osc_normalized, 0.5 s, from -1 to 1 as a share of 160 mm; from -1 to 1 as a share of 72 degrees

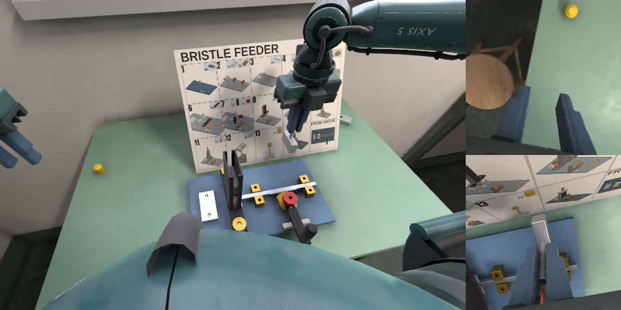R 419 -229 942, 0 0 -100, 1 -100 0, 7. L 400 300 983, 0 0 -100, 0 -100 0, 29. Base. Head -12 50. Camera 105 -16 1256, 63 -13 -77, -21 -98 0

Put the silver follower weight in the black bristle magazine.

[-0.044, 0.078, 0.160, 0.000, 0.000, 0.000, 1.00, 0.000, 0.000, 0.000, 0.000, 0.000, 0.000, 0.48, 0.002, 0.000, 0.000, 0.000, 0.000]
